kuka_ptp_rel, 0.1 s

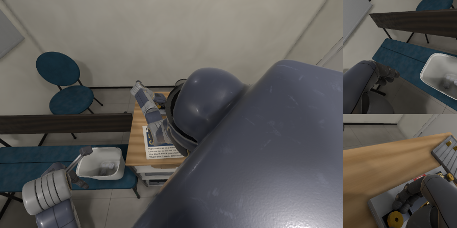R joints 27 36 12 44 -44 -80 96, 419 -559 41, 1 0 -100, -56 -83 0, 27, tips 14 23 125, 23 64 125, 6 66 125, -10 43 56, -22 41 51. L joints -34 17 -6 109 -21 -95 33, 429 3 229, 0 0 -100, -100 0 0, 96, tips 15 12 123, 21 -106 124, 4 -106 125, -13 -107 122, -28 -104 102. Torso joints 720. Base. Head -62 54. Camera 69 -67 771, 27 -52 -81, -88 -47 0

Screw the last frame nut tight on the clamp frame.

R: PTP_REL {A1 1.22, A2 -3.76, A3 -0.94, A4 5.07, A5 2.97, A6 5.43, A7 -10.68}
R: GRIP(34.3)
R: SET_thumb({thumb_x 0.5, thumb_y -1.6, thumb_z -0.9})
R: SET_index({index_x 0.0, index_y 4.6, index_z -0.1})
R: SET_middle({middle_x 0.0, middle_y 2.1, middle_z 0.1})
R: SET_ring({ring_x 0.3, ring_y 0.5, ring_z 2.9})
R: SET_little({little_x -0.7, little_y 0.2, little_z 2.7})
L: PTP_REL {A1 0.01, A2 0.07, A3 0.01, A4 -0.13, A5 0.02, A6 0.03, A7 0.00}
